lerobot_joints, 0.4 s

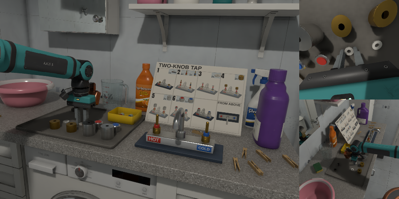R joints 0 1 102 0 77 -5, 668 4 18, 0 0 -100, -9 100 0, 26. Camera -70 -622 381, 89 38 -26, 40 -91 4
{"j1.pos": -0.3, "j2.pos": 1.4, "j3.pos": 101.6, "j4.pos": 0.0, "j5.pos": 76.8, "j6.pos": -4.8, "grip.pos": 24}

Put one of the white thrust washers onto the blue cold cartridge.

{"j1.pos": 0.5, "j2.pos": 0.9, "j3.pos": 95.4, "j4.pos": 0.0, "j5.pos": 83.4, "j6.pos": -5.6, "grip.pos": 16}
